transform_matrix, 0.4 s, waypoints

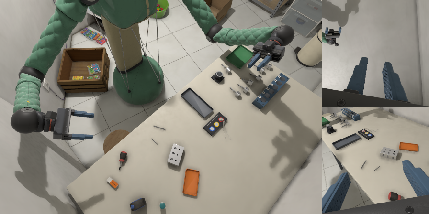R 653 -588 309, 51 75 -43, 86 -49 17, 86. L 881 73 392, 14 -99 -7, 90 9 42, 26. Camera 1011 -533 1021, -32 27 -91, 62 78 1
right matrix: 0.087 0.857 0.507 0.653 0.453 -0.487 0.746 -0.588 0.887 0.165 -0.431 0.309; gripper: 0.086
left matrix: 0.411 0.902 0.136 0.881 0.121 0.094 -0.988 0.073 -0.904 0.422 -0.070 0.392; gripper: 0.026

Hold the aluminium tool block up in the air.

right matrix: 0.036 0.917 0.397 0.695 0.579 -0.343 0.739 -0.551 0.814 0.203 -0.544 0.280
left matrix: 0.960 0.242 0.139 0.882 0.154 -0.046 -0.987 0.073 -0.232 0.969 -0.081 0.391
